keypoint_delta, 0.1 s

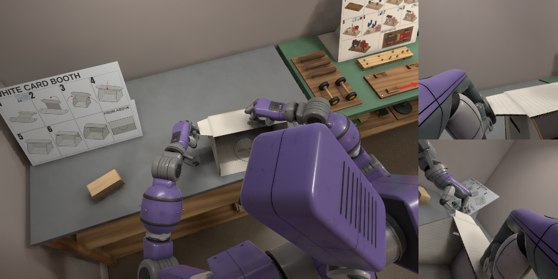R 125 797 522, -45 88 17, -82 -48 30, 0, tips 21 43 81, 18 43 123, 6 44 74, -10 40 66. L -49 830 500, 48 76 45, 22 39 -89, 0, tips 21 -44 80, 17 -47 124, 6 -43 75, -10 -40 66. Base. Camera 960, -1 87 49, 100 1 0

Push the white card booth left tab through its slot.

R497510502503501497503502497t500501500i500498499m500500500r500500500 L492507503528478499526480499t500500500i499498501m500500500r500500500 B500500500
